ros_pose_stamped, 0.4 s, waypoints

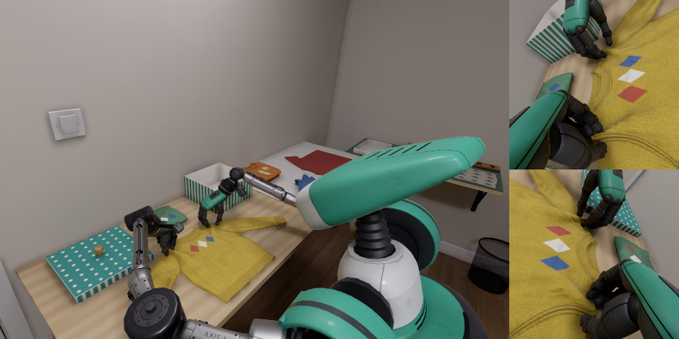R 704 -112 16, 1 1 -100, 47 88 2, 21, tips 15 26 124, 21 63 126, 4 62 125, -12 62 122, -28 63 110. L 705 86 16, 1 -1 -100, -47 88 -1, 15, tips 15 -31 125, 21 -60 126, 4 -62 125, -12 -62 122, -28 -63 109. Base. Camera 52 498 648, 55 -73 -41, -79 -61 5
right_pose: {position: {x: 0.7044, y: -0.1121, z: 0.0159}, orientation: {x: 0.242, y: 0.970, z: 0.007, w: 0.002}}
right_gripper: {position: 0.0215}
right_thumb: {thumb_x: 0.0149, thumb_y: 0.0260, thumb_z: 0.1242}
right_index: {index_x: 0.0210, index_y: 0.0633, index_z: 0.1257}
right_middle: {middle_x: 0.0041, middle_y: 0.0616, middle_z: 0.1253}
right_ring: {ring_x: -0.0124, ring_y: 0.0618, ring_z: 0.1218}
right_little: {little_x: -0.0279, little_y: 0.0635, little_z: 0.1095}
left_pose: {position: {x: 0.7047, y: 0.0863, z: 0.0162}, orientation: {x: -0.241, y: 0.970, z: -0.006, w: 0.006}}
left_gripper: {position: 0.0152}
left_thumb: {thumb_x: 0.0151, thumb_y: -0.0310, thumb_z: 0.1249}
left_index: {index_x: 0.0207, index_y: -0.0601, index_z: 0.1260}
left_middle: {middle_x: 0.0042, middle_y: -0.0624, middle_z: 0.1253}
left_ring: {ring_x: -0.0124, ring_y: -0.0616, ring_z: 0.1217}
left_little: {little_x: -0.0279, little_y: -0.0634, little_z: 0.1095}
base: {forward: 0.0000, left: 0.0000, turn_left: 0.000}

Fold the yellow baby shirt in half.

right_pose: {position: {x: 0.7079, y: -0.1076, z: 0.0105}, orientation: {x: 0.242, y: 0.970, z: 0.006, w: 0.001}}
right_gripper: {position: 0.0069}
right_thumb: {thumb_x: 0.0148, thumb_y: 0.0331, thumb_z: 0.1243}
right_index: {index_x: 0.0211, index_y: 0.0534, index_z: 0.1249}
right_middle: {middle_x: 0.0041, middle_y: 0.0535, middle_z: 0.1254}
right_ring: {ring_x: -0.0124, ring_y: 0.0527, ring_z: 0.1218}
right_little: {little_x: -0.0280, little_y: 0.0538, little_z: 0.1095}
left_pose: {position: {x: 0.7080, y: 0.0827, z: 0.0114}, orientation: {x: -0.248, y: 0.969, z: -0.007, w: 0.002}}
left_gripper: {position: 0.0008}
left_thumb: {thumb_x: 0.0151, thumb_y: -0.0370, thumb_z: 0.1239}
left_index: {index_x: 0.0208, index_y: -0.0502, index_z: 0.1257}
left_middle: {middle_x: 0.0042, middle_y: -0.0548, middle_z: 0.1250}
left_ring: {ring_x: -0.0124, ring_y: -0.0535, ring_z: 0.1218}
left_little: {little_x: -0.0280, little_y: -0.0538, little_z: 0.1095}
base: {forward: 0.0002, left: 0.0005, turn_left: 0.000}
